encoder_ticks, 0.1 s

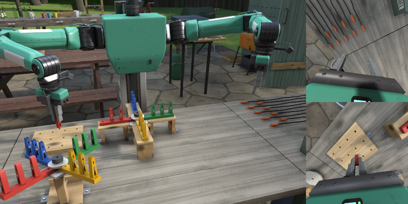R joints 105 69 -109 113 -87 84 -104, 510 -384 118, 0 -1 -100, 54 84 -1, 11. L joints 116 71 -111 101 -81 92 -99, 545 458 194, 0 0 -100, 78 -63 0, 68. Torso joints 573. Base. Camera 1353 -202 566, -87 21 -44, 24 97 -1
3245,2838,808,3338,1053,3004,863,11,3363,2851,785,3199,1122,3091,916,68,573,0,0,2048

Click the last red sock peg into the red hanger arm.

3275,2777,800,3349,1080,3001,1128,0,3366,2850,786,3198,1124,3095,916,68,570,0,0,2048
